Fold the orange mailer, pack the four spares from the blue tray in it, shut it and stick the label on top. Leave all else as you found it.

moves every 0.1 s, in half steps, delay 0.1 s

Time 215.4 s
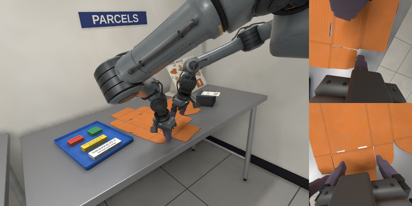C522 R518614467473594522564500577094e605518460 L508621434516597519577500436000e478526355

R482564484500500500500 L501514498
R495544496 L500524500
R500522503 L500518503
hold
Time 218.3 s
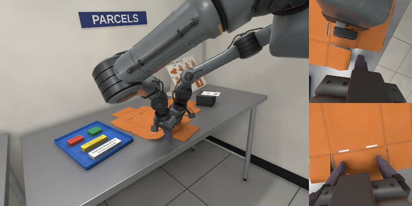C522 R515622466473594523565500576094e601523453 L509620433516597519577500436000e477525354

hold
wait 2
L491510506500504500500
L480518513500506500500
L477514517
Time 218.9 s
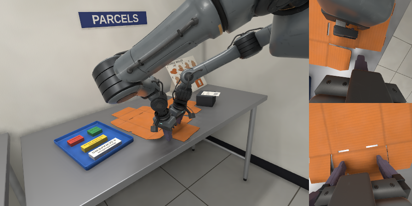C522 R515622466473594523565500576094e601523453 L507621434516597519576500435000e478525356

L478500519502502501500
L477472520510500510500
L471446525520500523500e477472477
L460444532527500531500
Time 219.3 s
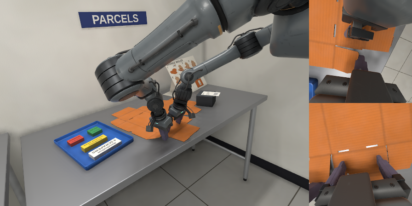C522 R515622466473594523565500576094e601523453 L503618438511597523575507434000e476522355

L456454537529500532500
L455468539520500523500
L453482542511500511500
L452500544
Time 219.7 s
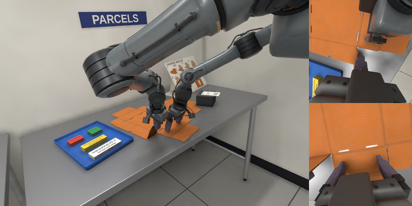C522 R515622466473594523565500576094e601523453 L493609447493592539571532437000e474520353

L454518540500500500500
L462530534494500495500
L469536527487500487500
L477536520485500483500
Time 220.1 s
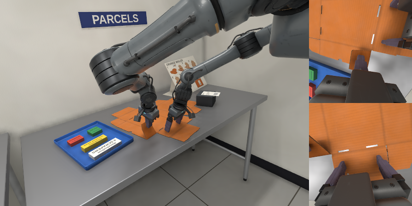C522 R515622466473594523565500576094e601523453 L483613456495593537571529436000e478521363

L485534513487498485500
L493522502492498491500
L501502496497500498500
L516472482489498504500
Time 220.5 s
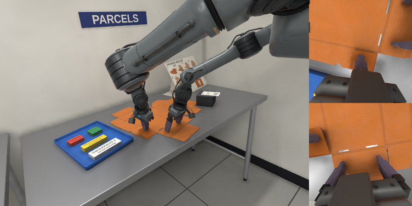C522 R515622466473594523565500576094e601523453 L480619458504596529574517435000e481522370

L534444468480496507500
L554438453478498499500e484470501
L560446445481500488500
L537452465485500486500
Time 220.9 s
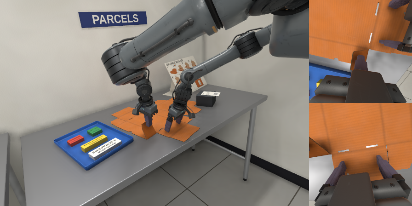C522 R515622466473594523565500576094e601522453 L488607451503598517575509434000e478517369

L509454492489500489540
L498470503
hold
hold
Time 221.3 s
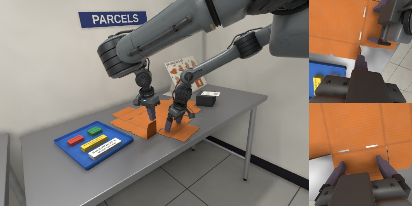C522 R515622466473594523565500576094e601522453 L490600449509599511575500434007e478514371

hold
hold
hold
hold
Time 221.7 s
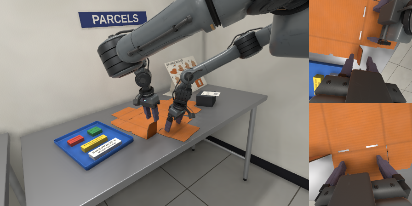C522 R515622466473594523565500576094e601522453 L491600449509599511575500434040e478514371

hold
hold
L504502498
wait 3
R508498496 L465500513506500512460
R511474499498496499460 L430498529511500521500
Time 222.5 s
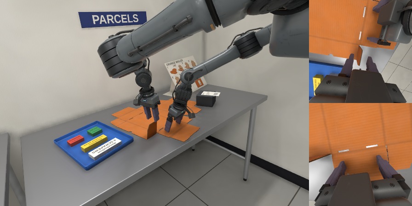C522 R515622465473594523565500576094e601522453 L490600449508599511575501434040e478513371

R517438511500498500460e525464547 L415502536513498525500
R529414527500500500460 L412510539515498527500
R554422539498504499500 L414520537517498528500
R573442543497510498460 L417528532515498529500
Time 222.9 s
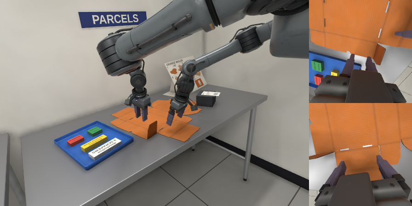C522 R521608469474594522564500577083e610515465 L471601457489597521574522436021e478513372

R582464548497512498460 L419532531514498528500
R587478551497514498469e574482544 L419532534515498527500
R591482552498514496500 L419534534517498528500
R591484552498514496500 L423538529515500527500
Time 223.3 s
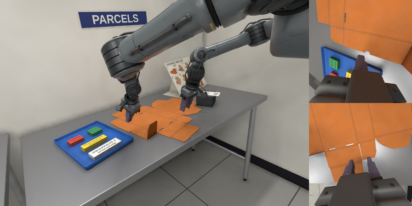C522 R539600479477595522571501570030e627511475 L453608465470590531568544441000e480516374

R590486551495514496500 L440556519509500517500
R590486551495514496500e576484523 L457566507
R590484551497514498500e575478520 L470546493503500502500
R588484550497514498500 L474516478
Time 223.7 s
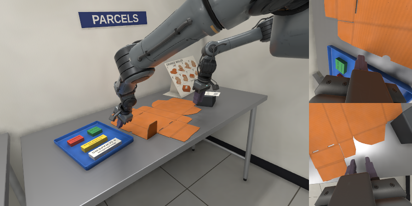C522 R559597491482596522578500562030e644508480 L441619468461585536563553444000e488522380

R586486548497514498500 L473504469
R586486548497514498500 L476504472
R590486551498514496500 L488504486
R584486549498512496500e560478501 L500496497
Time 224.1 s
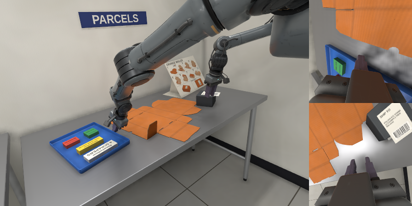C522 R576594500485597522584501554030e657505482 L436620463460584537562554444000e485522376

R551490529497508498500 L523470510498500499500
L547444521498500496500e475466493
L567442508493500487500
L580454488487500477540
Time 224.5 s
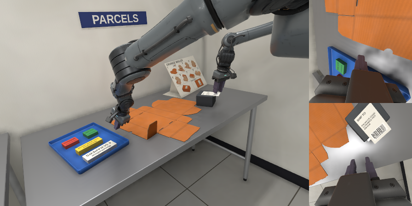C522 R588592507488597521587500549030e665502482 L443612465462585536564552443000e480516374

L588462477485502473500
L592466472485502473500
L592466472485502473500
L592466472485502471500
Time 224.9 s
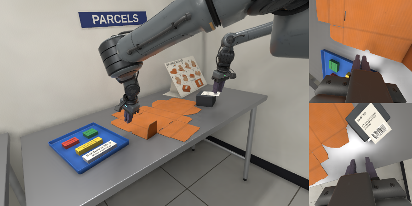C522 R588592507488597521587500549030e665502482 L459605460477593528571535439015e478513371

L591472469485500471500
L593482468483502472500
L595498464483502472500
L590506465487502475500
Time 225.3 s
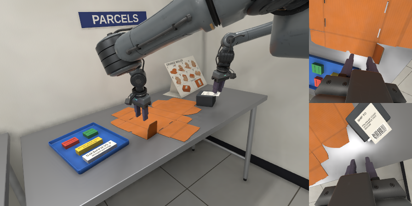C522 R588592507488597521587500549030e665502482 L482599453500599516575511435040e477513371

L555506477491500483500
Le500496503
R499500502
hold
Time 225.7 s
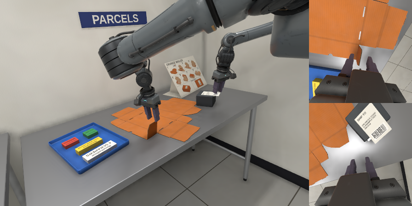C522 R588592507488597521587500549030e665502482 L491600449509599510575500434040e478514371

hold
hold
hold
R502500501
hold
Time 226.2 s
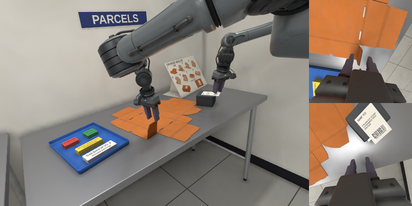C522 R588592507488597521587500549030e665502482 L491600449510599510575499434040e478514372

hold
hold
L500528503
L502554504500500500490
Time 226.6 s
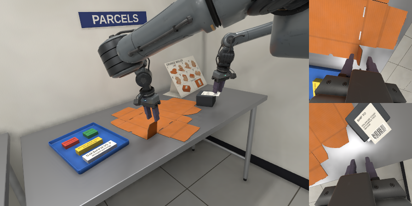C522 R588592507488597521587500549030e665502482 L491600449510599510575500434040e478514372

L499564504
L491560508502500501474
R498500499 L490562507
L494560505500500500478
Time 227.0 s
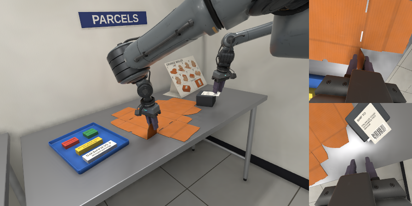C522 R588592507488597521587500549030e665502482 L490616450509599510575500434014e483520375

L498538503
L500522500
hold
L501522498502498501500
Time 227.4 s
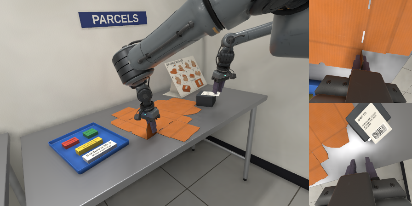C522 R588592507488597521587500549030e665502481 L490618451511599510575498434006e485521377

L509522494503490502500
L521522489503482502500
L546522482500470500500
L574522479498464496500
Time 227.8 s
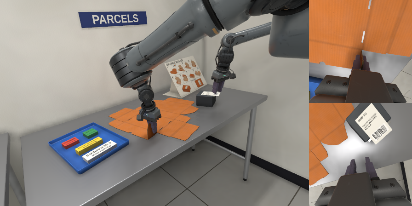C522 R587592507488597521587500549030e665502482 L491618451507599512581501442006e484522374

L593522480498464496500
L601522484498466496500
L605522487498468496500
L606522490498472496500e530530510
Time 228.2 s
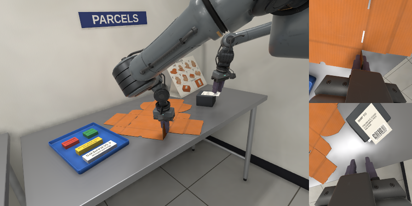C522 R587592507488597521587500549030e665502482 L511618449503599514595502470006e487529371

L602522492498474496500e532528517
L602522495498474496500
L604522499499476494500
L603522503499476494500
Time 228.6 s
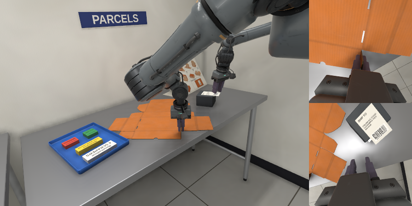C522 R587592507488597521587500549030e665503482 L530618450500599515600501491006e495534377

L603522511498476496500
L601522517500476497500
L598522517500476497500
L596522516501476496500
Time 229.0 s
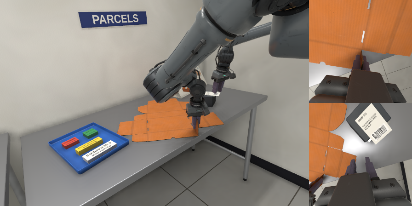C522 R587592507488597521587500549030e665502482 L546618454497599514600502508006e505538383

L593522510501476496500
L588522507501474496500
L579522502501474496500e553510516
L569522495501474496500
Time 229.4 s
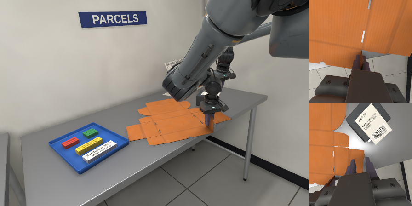C522 R587591507488597521587500549030e665502482 L565618458495599514595501530006e522541392

L560522488500474497500
L555522481500474497500
R505502496 L541522479498478496500
L529522479496484495500
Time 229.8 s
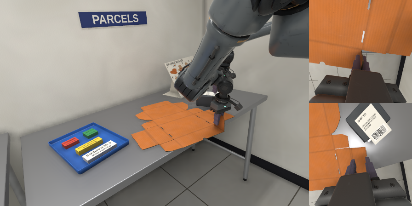C522 R588591507488597521587500549030e665502482 L575618458491599515588501547006e530543392

hold
hold
L509520484
hold
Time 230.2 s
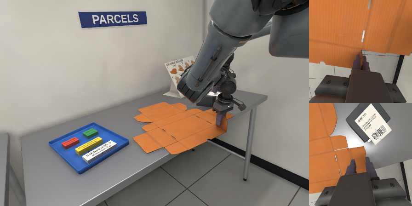C522 R588591507488597521587500549030e665502482 L576618457491598515586500550006e531544392

hold
hold
R505502494
R506504492
R508504493500500500500
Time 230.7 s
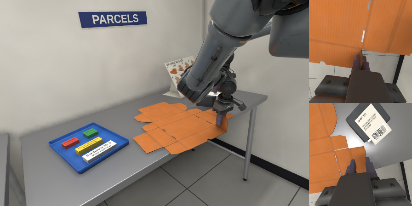C522 R588591507488597521587500549030e665502481 L576619457491598515586500550006e531544392

hold
hold
L508516486
L509510484
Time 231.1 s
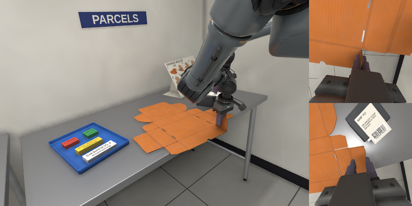C522 R588592507488597521587500549030e666502481 L576619457491598515586500550006e531544392

L511502483
L504500488
L501500496498498499512
hold
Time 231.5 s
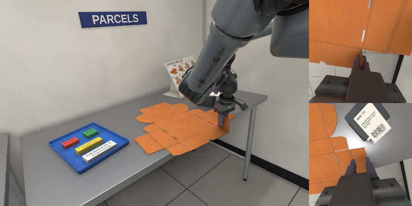C522 R589592506488597521587500549030e666502481 L578618455493599513586500550006e532545391

hold
hold
hold
hold
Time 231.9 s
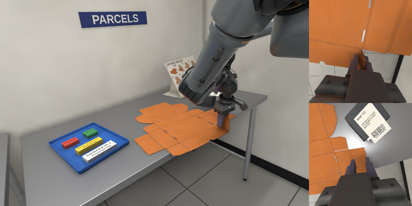C522 R589592506488597521587500549030e666502481 L577618455493599513586500551018e532544391

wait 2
L498500503
L486498522
L474496543
L463496565497500498500
L452496569494502495482
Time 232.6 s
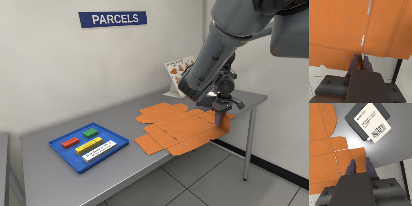C522 R588592506488597521587500549030e666502481 L574618461493599512586500551018e532540396

L427494533495502496500
R494502495500500500530 L407492487497500498500
R467514464496500499500 L401494455496500499500e422510460
R442524438494498498500 L407496441496500499500e420508454
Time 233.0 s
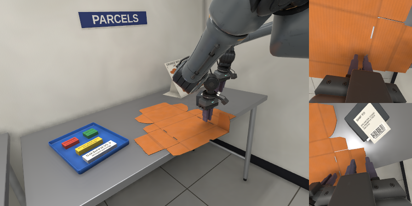C522 R587592505488597521587500549030e663503481 L557617465496600508586499550003e521538394

R431526429494498495500 L409496441e412496453
R429526428494500495500 L411498439497500498500e406478456
R429526428494500495500 L412496438495500496500e407464457
R430528427492500497500 L415496433e410458454
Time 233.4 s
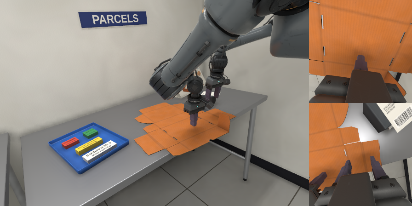C522 R572598490491598516587500550060e646509480 L537616452497600506587499550000e501534383

R438532423492500497500 L423498426496500499500e415454450
R450534417494498495500 L429502418494500498500e421452445
R466538413494498495500 L432502415e433464433
R477546415492500497500 L433500416497500498500e445478420
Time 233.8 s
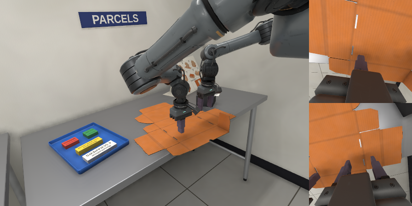C522 R560604474494599511587500550060e634513476 L522615437498600503587500550000e487526375

R485564438 L436500416495500496500e453482416
R488578466 L436504419e461482420
R493562487 L447526431498500499500
R497536498500498500500 L463544449498500499500
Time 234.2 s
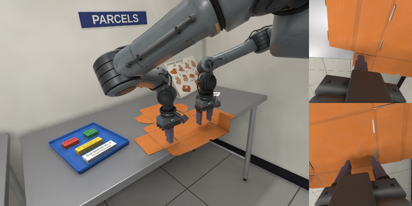C522 R556620460496600508587500550060e625523469 L505616417500600501587500550000e475522353

R502522504 L484542475
R502516501 L496528495
R502514501 L500514500
L500504500
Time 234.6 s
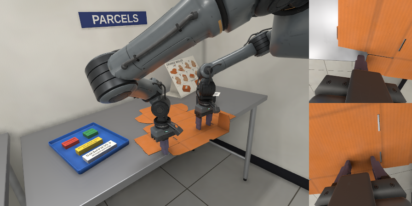C522 R556623460496600507586500551060e625524468 L502624412500600500586500550000e475523350

hold
hold
L514504505
L527504511
L530504510
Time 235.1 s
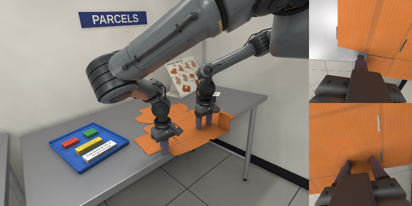C522 R556623460496600507586500551060e625524468 L503624412499600500586501550000e476524351

L521502506
L515494504
L515482504502500497500
L515468507505500494500
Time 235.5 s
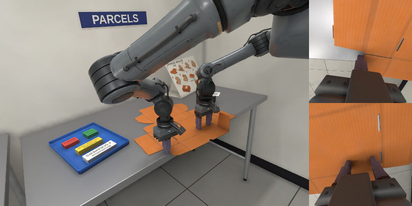C522 R556623460496600507586500551060e625524468 L505623413499600500586501550000e476524352

L518458509508500486500
L525456514513500477500
L531458516517500471500
L537462521520500467500
